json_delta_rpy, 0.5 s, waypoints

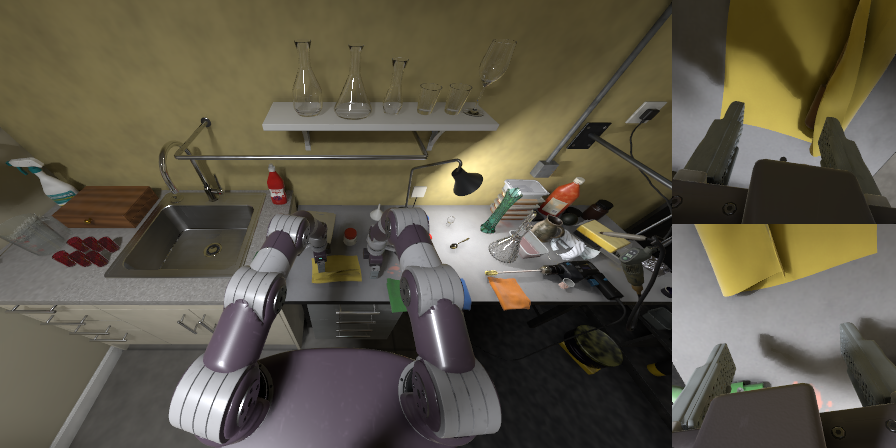R 536 -157 852, 0 0 -100, 100 1 0, 91. L 552 67 854, 0 0 -100, -98 -20 0, 66. Base. Head 0 48. Camera 24 -1 1698, 67 0 -75, 0 -100 0

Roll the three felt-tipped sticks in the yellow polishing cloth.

{"right": {"position": {"x": 6.1, "y": -0.6, "z": -0.3}, "rotation": {"roll": 0.0, "pitch": 0.6, "yaw": 0.0}}, "left": {"position": {"x": -11.3, "y": -18.1, "z": 5.7}, "rotation": {"roll": 0.2, "pitch": 0.8, "yaw": 18.9}, "grip": 0.83}}
